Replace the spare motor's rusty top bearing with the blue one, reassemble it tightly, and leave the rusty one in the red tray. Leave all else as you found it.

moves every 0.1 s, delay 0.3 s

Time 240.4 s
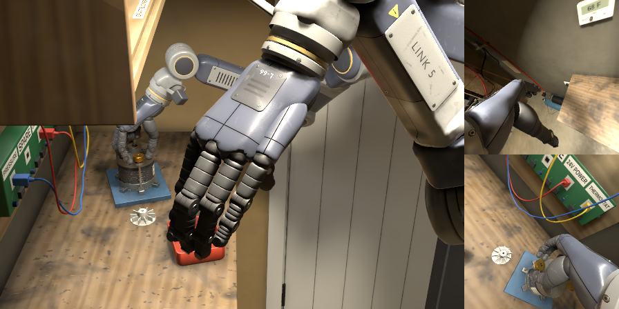C529 R445674568501600501411501453029t515525625i524568625m507569626r490540564l479539559e536654597 L495580374493600506566501575096t515512623i521394624m504394625r487393622l472396602e563592394

R501498499499456500500i500493500m500494500
R501498499500470500500t500500499i500493500m500494500e475479496
R501498499500494501500i500494500m500499500
R502499500500518500500t500506499i500498499m500498499
R502499501501538500500t501513497i499497498m500497498r500501499l500500499
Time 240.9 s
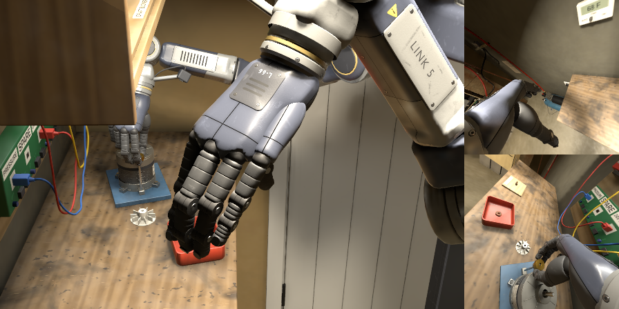C529 R445674568501600500473500404019t515528625i524562626m507562626r490540566l478539560e523643598 L495580375493600505566501575096t515512623i521394624m504394625r487393622l472396602e563592394

R502499501501550500500t502517496i499495498m499494497r500500497l501500497e533524503
R502499500500555501500i498493498m499492497
R501499499500555501500t503515496i498492497m499491496r500500497l501501497
R501499499500555500500r500500497l501501497
R501499499500556500500r500500497
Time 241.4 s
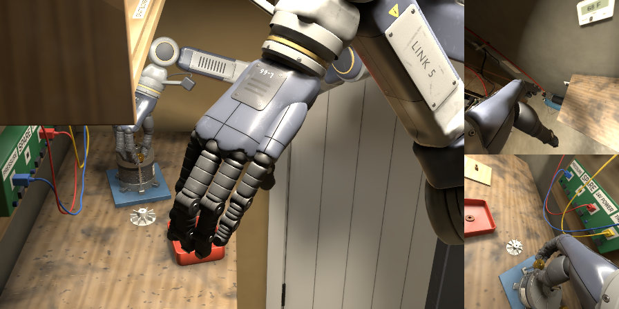C529 R445674569501600500420501439016t514530624i524561626m506562626r490540563l479539557e534651599 L495580375493600506566501575096t515512623i521394624m504394625r487393622l472396602e563592394

R501499499500556500500r500500497l500500498e487508484
R501499499501556500500r500500497l500500498
R501498499501556500500
R501498499501554500500t502511497i499494498m500494497e462494477
R501498499501545500500t501504499i500498499m500498499r500500501
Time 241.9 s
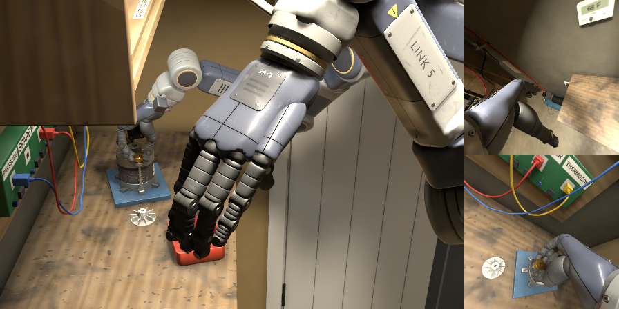C529 R445675569501600499407501538016t515530624i523561625m506561626r490540559l479540554e532658591 L495580374493600505566501575096t515512623i521394624m504394625r487393622l472396602e563592394

R501498499501532500500t500499500i500501500m500501500l500500501
R502498499500517500500t501498500i500502500m500502500
R502498499500506499500t501497500i500504500m500503500
R502499500t500496500i500504500m500503499
Rt500496500i500507500m500506499r500500502l500500502
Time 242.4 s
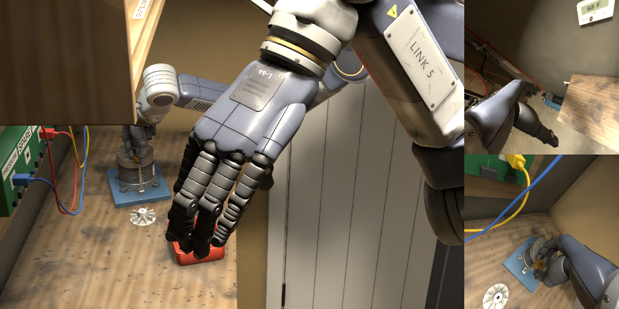C529 R445674568499600499453500588019t514528624i524562625m506564626r491540559l479540554e519656581 L495581374493600505566501575096t515512623i521394624m504394625r487393622l472396602e563592394

Rt500498500i500505500m500504500l501499503
Ri500503500l501498503
R501500500500495500500r500500502l500499503
R501500500500484500500e510501510
R501500500500470500500r500500502
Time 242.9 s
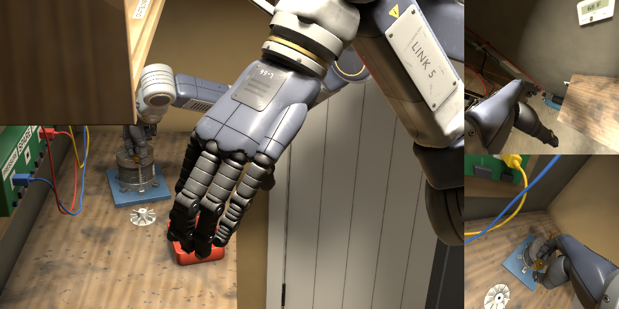C529 R445674568500600500454500589030t514524624i524569625m506569625r491540561l479539556e519656581 L495580374493600506566501575096t515512623i521394624m504394625r487393622l472396602e563592394

R502500501500456500500m501500500r500500502l500500501
R502499501500448500500l500500501e533504523
R502499500499445500500r499500502
R501499500499444500500
R500499500499445500500e512487519
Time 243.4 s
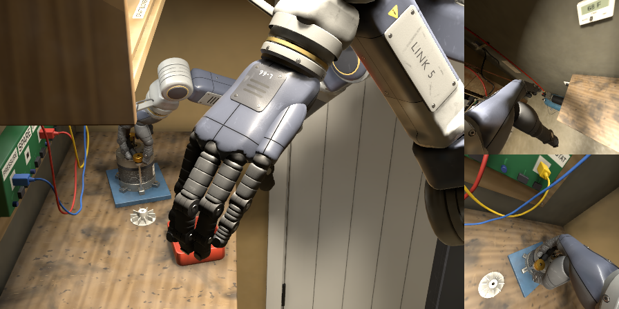C529 R445675568501600500416501554030t514524624i524569625m506569626r491540564l478538558e527658587 L495581374493600506566501575096t515512623i521394624m504394625r487393622l472396602e563592394

R500499500499445500500r500501501
R501499501499444500500
R501499501499444501500t501505500i500495500m500494500
R501498500499444501500
R501498499499449500500t501505500i500495500m500494500
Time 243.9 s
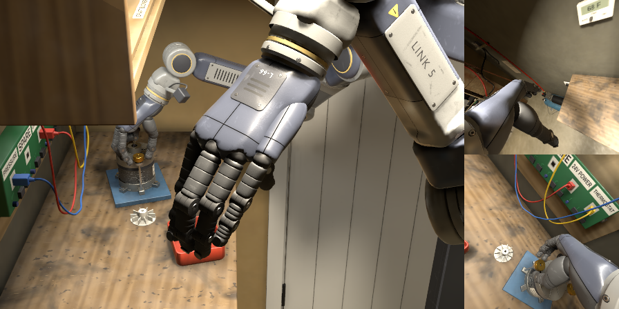C529 R445675568501600501411502455030t514524624i524569625m507569626r490540566l478539559e536653598 L495580374493600506566501575096t515512623i521394624m504394625r487393622l472396602e563592394

R501498499499460500500t500505500i500495500m500494500
R501498499500480501500t500499500i500495500m500494500
R502499499500505501500i500495500m500499500e504500503
R502499500500527500500t499503499i500499500m499498499
R502500501501543500500t500511498i499499499m499496498r500500499l501501500
